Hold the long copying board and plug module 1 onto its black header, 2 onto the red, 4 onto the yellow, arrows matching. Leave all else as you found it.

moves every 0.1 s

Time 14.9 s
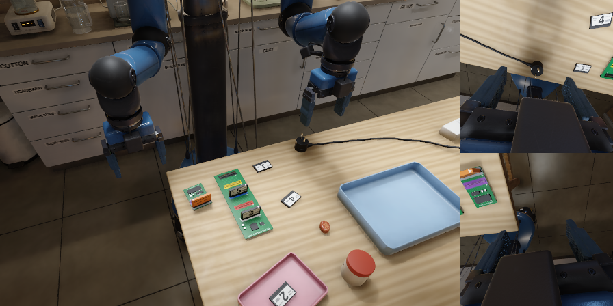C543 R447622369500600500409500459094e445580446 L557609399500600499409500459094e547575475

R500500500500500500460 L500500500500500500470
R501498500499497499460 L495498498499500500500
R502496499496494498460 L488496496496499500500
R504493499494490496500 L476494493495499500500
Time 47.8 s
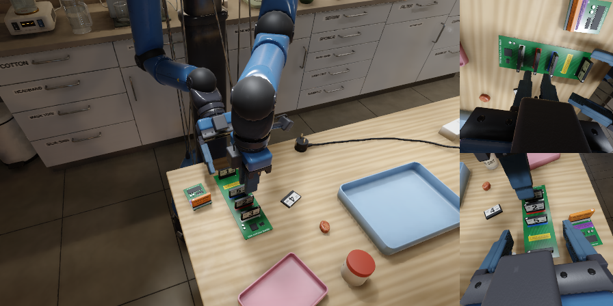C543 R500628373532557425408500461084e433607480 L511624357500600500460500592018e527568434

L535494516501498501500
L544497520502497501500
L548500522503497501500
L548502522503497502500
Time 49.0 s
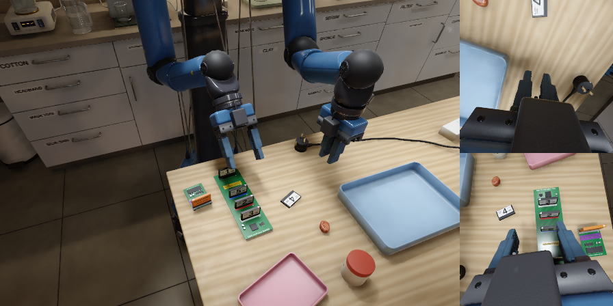C543 R510620370529575440412497453064e445610463 L560624379494600494450502587018e551593456

R522498492514494509500
R522500492514494509500
R523502492514494509500 L500500501
R523503492514494509500
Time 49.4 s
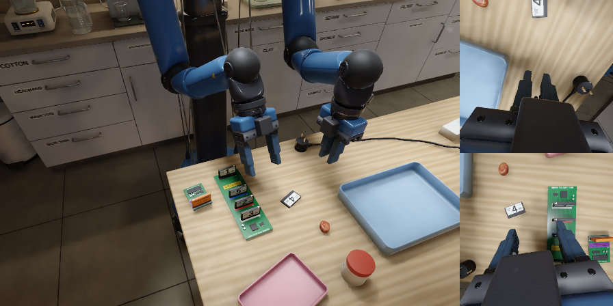C543 R520621366522589460417495444064e460607446 L560624379495600494450502587018e551593456

R523504493514495509500 L500500500
R522506493514495509500
R521508493514494509500
R520510493514494509500
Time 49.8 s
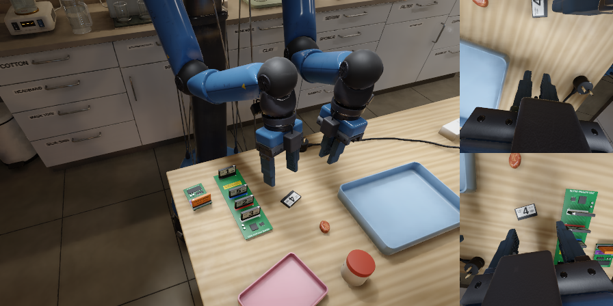C543 R530624363511598482423497437064e474598431 L560624379495600494450502587018e551593456

R519513494513495509500
R518516495513495508500
R512518497510496505500
R506517498505497503500
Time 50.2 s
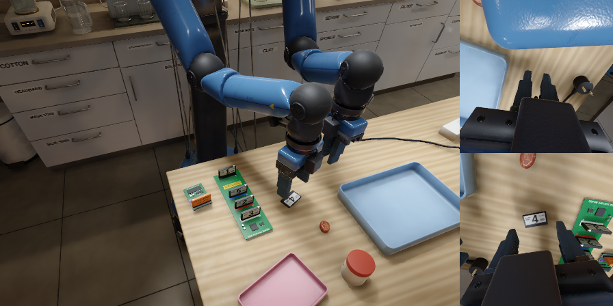C543 R537632361501600499427500431064e484589420 L560625379495600494450502587018e551593456

R502511500
R501503501500500500500
hold
R500499500
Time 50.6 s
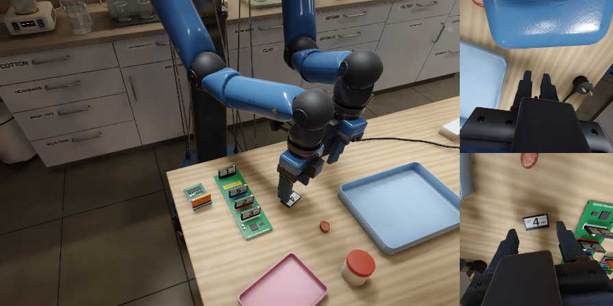C543 R537634361500600500428500431064e485588420 L560624379495600494450502587018e551593456

R500502500
R500511500
R500519501
R500519501
